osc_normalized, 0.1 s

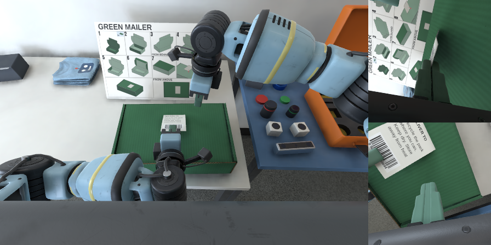R 511 -42 974, 1 6 -100, 97 -22 -1, 0. L 445 34 923, 93 2 -36, -36 0 -93, 0. Base. Head 0 54. Camera 146 0 1377, 58 0 -81, 0 -100 0

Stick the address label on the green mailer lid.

[0.003, 0.058, -0.029, -0.018, -0.011, 0.058, 1.00, -0.008, 0.000, -0.016, 0.000, 0.000, 0.000, 1.00, 0.000, 0.000, 0.000, 0.000, 0.000]
